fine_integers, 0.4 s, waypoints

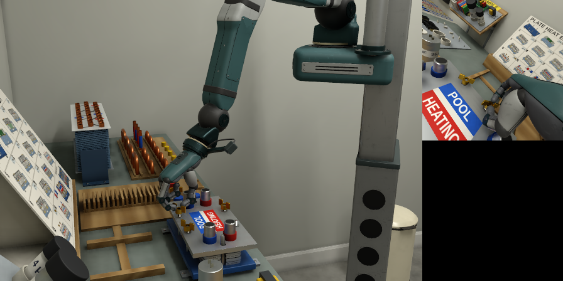R 323 553 72, -8 14 -99, 61 79 6, 4, tips 18 33 107, 18 59 109, 7 45 62. Base. Camera -93 1444 526, 34 -90 -28, -94 -35 0
32319,55252,7209,-9693,-28592,-1616,362,1758,3313,10688,1809,5877,10863,663,4473,6242,0,0,0

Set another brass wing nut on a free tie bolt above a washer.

32330,55319,6626,-9696,-28593,-1641,726,1772,2996,10771,1814,6267,10855,664,4475,6233,2,0,1
